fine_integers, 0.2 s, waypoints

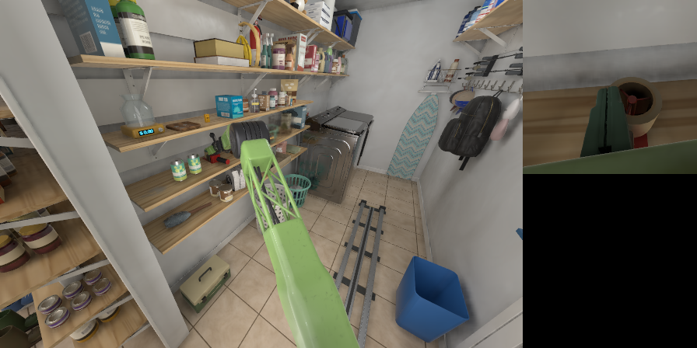R 1214 352 348, 66 64 -40, 73 -66 16, 0. Base. Camera 29 178 782, 86 -16 -48, -18 -98 0
121437,35178,34785,-21268,-10792,-15003,0,0,0,0

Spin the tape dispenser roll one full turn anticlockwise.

121236,34607,34196,-21336,-10842,-14874,32,8,-5,-1
